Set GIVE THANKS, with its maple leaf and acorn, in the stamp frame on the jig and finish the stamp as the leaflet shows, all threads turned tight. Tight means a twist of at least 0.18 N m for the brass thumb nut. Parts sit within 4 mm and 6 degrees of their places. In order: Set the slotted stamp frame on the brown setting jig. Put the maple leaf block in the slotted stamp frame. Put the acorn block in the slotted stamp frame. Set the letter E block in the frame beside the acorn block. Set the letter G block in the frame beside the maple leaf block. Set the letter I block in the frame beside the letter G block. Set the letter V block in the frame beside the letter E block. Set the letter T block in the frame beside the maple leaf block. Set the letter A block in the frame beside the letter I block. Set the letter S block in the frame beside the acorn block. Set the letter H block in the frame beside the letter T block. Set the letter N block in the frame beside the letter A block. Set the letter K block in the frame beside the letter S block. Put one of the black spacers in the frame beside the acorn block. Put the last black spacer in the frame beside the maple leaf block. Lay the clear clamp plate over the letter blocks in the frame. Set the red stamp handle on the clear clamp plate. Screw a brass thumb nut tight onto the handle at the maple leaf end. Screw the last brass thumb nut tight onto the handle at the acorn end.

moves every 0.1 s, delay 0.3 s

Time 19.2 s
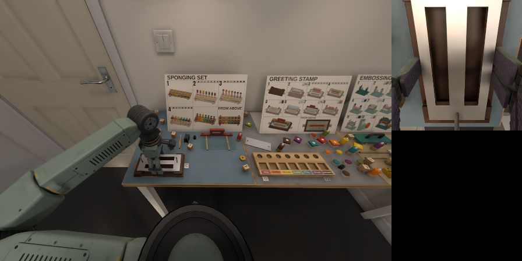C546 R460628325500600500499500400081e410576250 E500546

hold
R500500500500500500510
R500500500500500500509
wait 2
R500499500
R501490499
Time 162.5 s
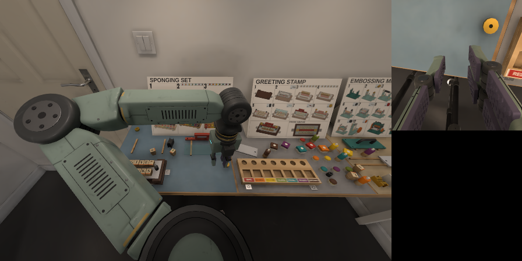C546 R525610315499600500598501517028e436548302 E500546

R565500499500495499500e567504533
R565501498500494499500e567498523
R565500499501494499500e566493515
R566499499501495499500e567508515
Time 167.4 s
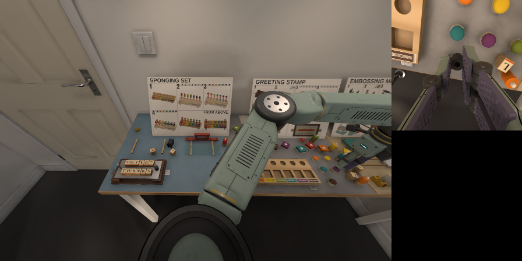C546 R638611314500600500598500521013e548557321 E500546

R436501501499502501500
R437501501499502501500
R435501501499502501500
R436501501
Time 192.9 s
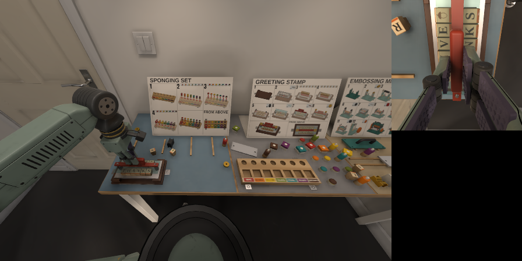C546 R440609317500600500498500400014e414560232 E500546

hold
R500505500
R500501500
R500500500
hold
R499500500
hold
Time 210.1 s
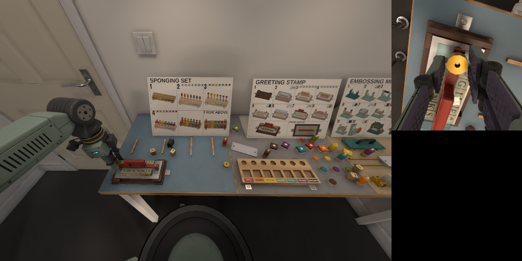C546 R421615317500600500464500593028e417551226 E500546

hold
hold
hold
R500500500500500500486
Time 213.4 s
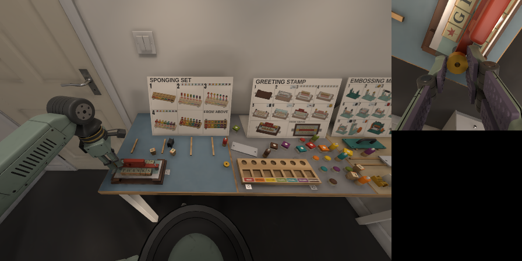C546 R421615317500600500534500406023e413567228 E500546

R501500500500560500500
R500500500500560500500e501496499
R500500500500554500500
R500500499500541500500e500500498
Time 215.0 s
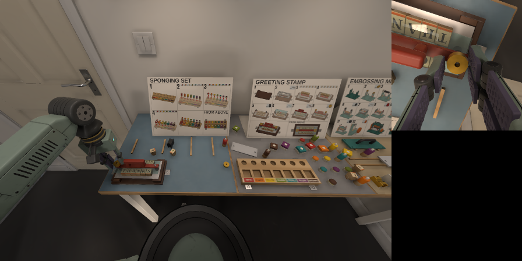C546 R421615317500600500404500472028e413568228 E500546

R500500500500447500500
R499500500500442500500
R499500500500440500500
R500499500500441500500e505481497
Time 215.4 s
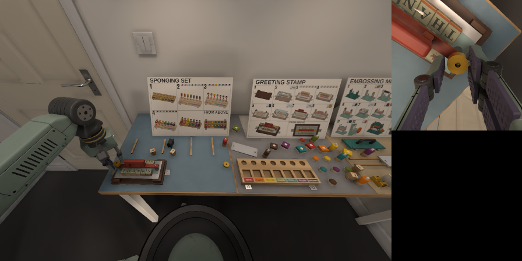C546 R421615317500600500420500440028e413566228 E500546

R500499500501441500500
R500500500501441500500
R499500500500442500500
R500500499500440499500
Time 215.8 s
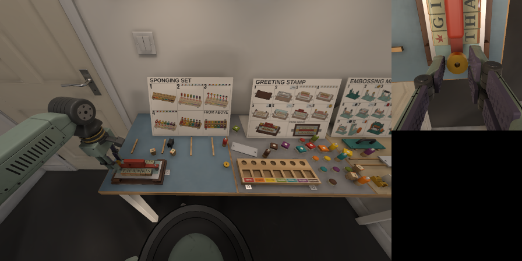C546 R421615317500600500505500400028e415559227 E500546

R500500499500441500500e502495499
R500500499500440500500
R500500500500441500500e499502499
R500500500500441500500e498505499
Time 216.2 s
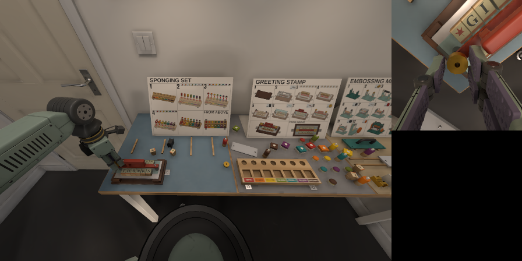C546 R421615317500600500579500439028e417552227 E500546

R500500500500440500500
R500500500500440500500e500500499
R500499499500441500500
R501500500500441500500e499503499
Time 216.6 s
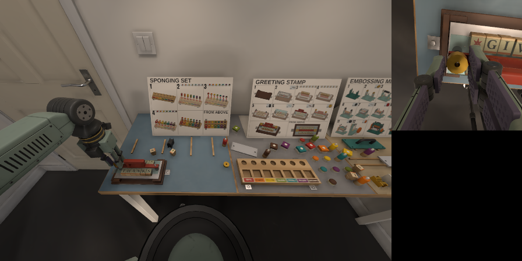C546 R421615317500600500598500521028e417552227 E500546

R501500500500440500500e499503500
R501500500500440500500e499503500
R500500500500440500500e500500500
R500500500500441500500
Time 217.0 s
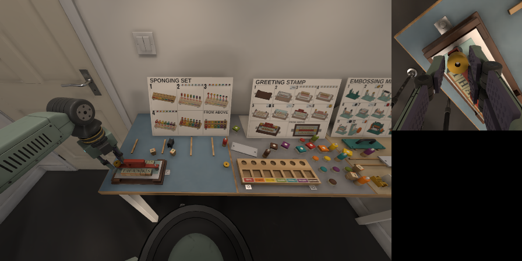C546 R421615317500600500548500588028e417551227 E500546

R500500501500443500500e500500500
R500500500500451500500e499503500
R500501500500465500500
R500500500500482500500
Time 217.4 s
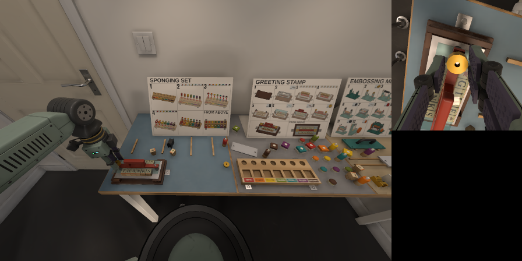C546 R421615317500600500463500593028e418551227 E500546

hold
hold
hold
R500500500500500500486
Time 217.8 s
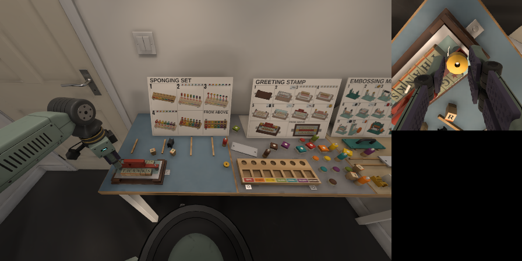C546 R421615317500600500428500569028e418550227 E500546

hold
hold
hold
hold
hold
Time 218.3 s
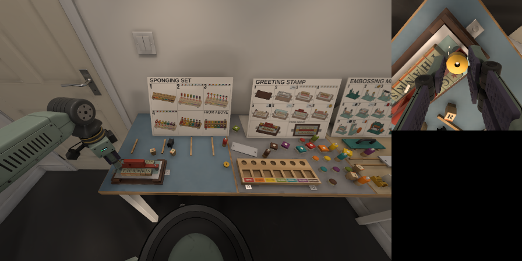C546 R421615317500600500428500569024e418550227 E500546

hold
hold
R500500500500506500500
R500500500500518500500
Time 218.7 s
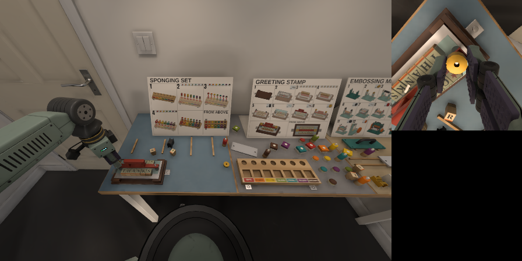C546 R421615317500600500428500569023e418550227 E500546

R500500500500533500500
R500500499500547500500e494518500
R500500499500557500500
R500500500500559500500
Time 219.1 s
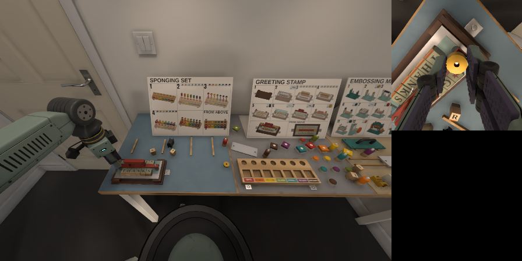C546 R421615317500600500436500577023e417551227 E500546

R500500500500560500500
R499500500500558500500
R499500500500559500500
R499500500500560500500
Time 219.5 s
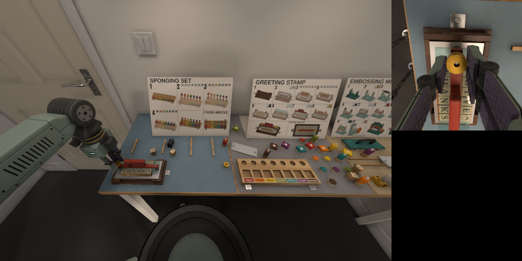C546 R421616317500600500508500600023e415559227 E500546

R500500500500560500500
R500500500500559500500e497516502
R500500501501559500500e500502500
R500500501501560500500
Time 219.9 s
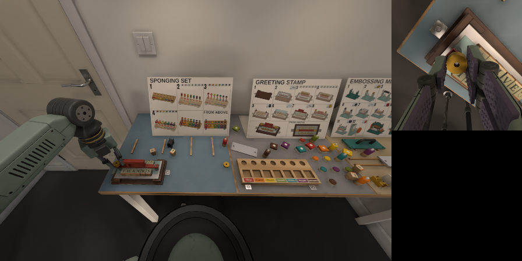C546 R421616317500600500582500558023e414565227 E500546

R500500500500560500500
R500500500500560500500e499506501
R500500500500560500500e501493499
R500500501500559500500
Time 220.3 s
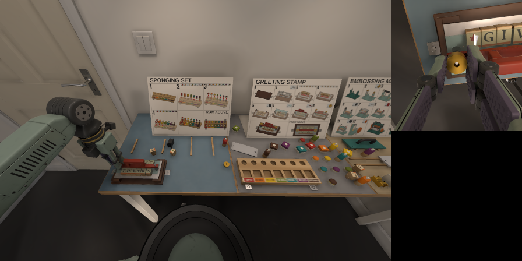C546 R421615317500600500597500476023e413567228 E500546

R500500501501559500500
R501500501501560500500e500502500
R501500500501559500500e502491498
R501500500500558500500
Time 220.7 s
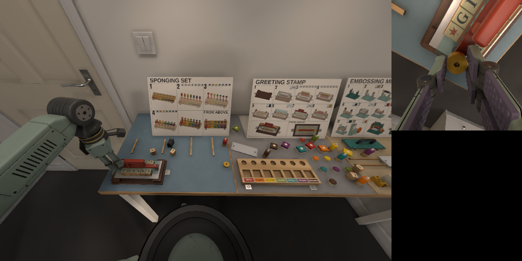C546 R421616317500600500544500410023e413568228 E500546

R501500500500559501500
R501500500501560500500e501497499
R501500500500553500500
R501500500500541500500e500499499
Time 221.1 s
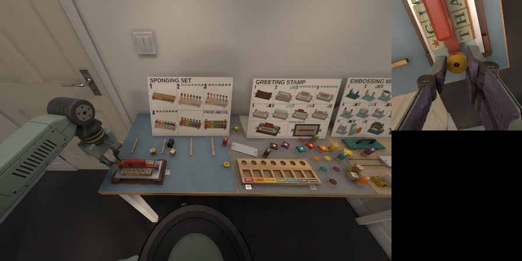C546 R421615317500600500459500409023e413568228 E500546

R501500500500527500500
R501500500500512500500
hold
hold
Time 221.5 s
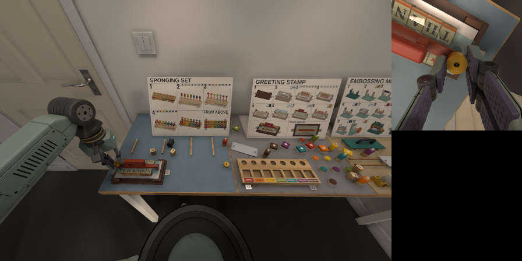C546 R421615317500600500408500462023e413568228 E500546

R501500500500500500510
R501500500500500500505
hold
hold
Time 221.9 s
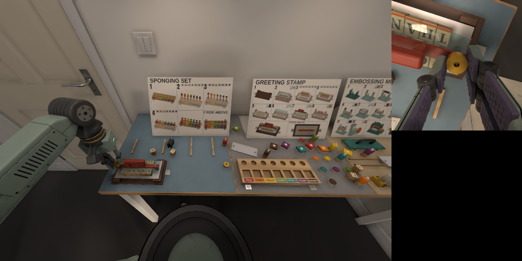C546 R421616317500600500404500472023e413568228 E500546

R499500500500497500500
R499500500500487500500
R500500500500475500500
R500500500500460500500
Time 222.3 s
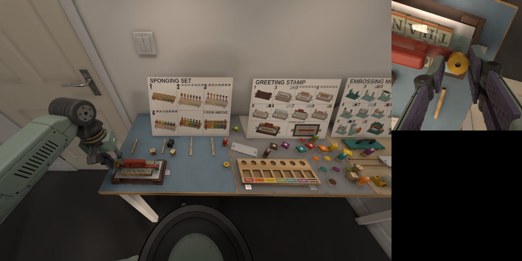C546 R422616317500600500404500472028e413568228 E500546

R500500500500447500500
R499500500500441500500
R499500500500441500500
R500500500500441500500
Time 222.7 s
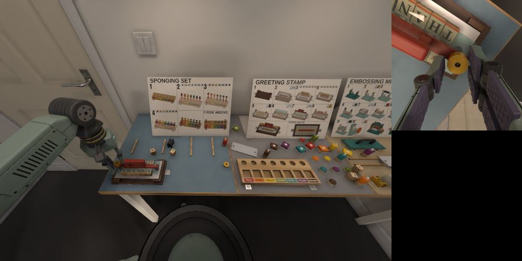C546 R421616317500600500419500441028e413566228 E500546

R500500500500440500500
R500499500501440500500
R499500500501441500500e507480498
R499500500500440500500
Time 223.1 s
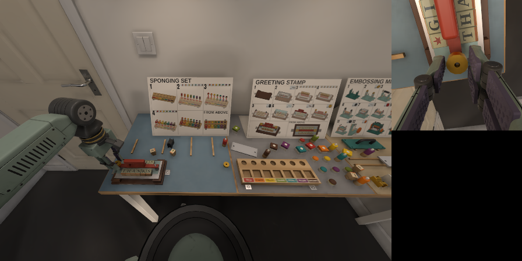C546 R421616317500600500492500400028e415560227 E500546

R500500499500442499500e503491499
R500499499501441500500e501498498
R500500499500441500500e500500499
R500500500500440500500e499503500
